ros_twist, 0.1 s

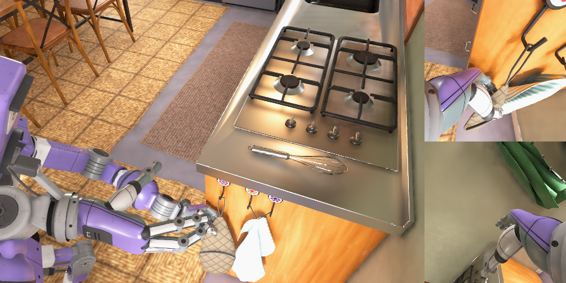R 468 -304 1254, 93 32 -17, 30 -95 -11, 96, tips 15 -12 123, 21 106 124, 4 106 125, -13 107 122. L 634 -81 622, 43 -72 -55, -63 -68 39, 35, tips 15 -22 124, 21 -72 125, 4 -73 126, -12 -72 122. Camera 413 -562 1650, 27 62 -74, 92 -40 0

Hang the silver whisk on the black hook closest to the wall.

right_twist: {linear: {x: 0.000, y: 0.000, z: 0.000}, angular: {x: 0.00, y: 0.00, z: 0.00}}
right_gripper: {position: 0.096}
right_thumb: {thumb_x: 0.000, thumb_y: 0.000, thumb_z: 0.000}
right_index: {index_x: 0.000, index_y: 0.000, index_z: 0.000}
right_middle: {middle_x: 0.000, middle_y: 0.000, middle_z: 0.000}
right_ring: {ring_x: 0.000, ring_y: 0.000, ring_z: 0.000}
left_twist: {linear: {x: -0.033, y: 0.031, z: 0.001}, angular: {x: 0.00, y: 0.00, z: 0.00}}
left_gripper: {position: 0.035}
left_thumb: {thumb_x: 0.000, thumb_y: 0.000, thumb_z: 0.000}
left_index: {index_x: 0.000, index_y: 0.000, index_z: 0.000}
left_middle: {middle_x: 0.002, middle_y: 0.011, middle_z: -0.002}
left_ring: {ring_x: 0.000, ring_y: 0.000, ring_z: 0.000}
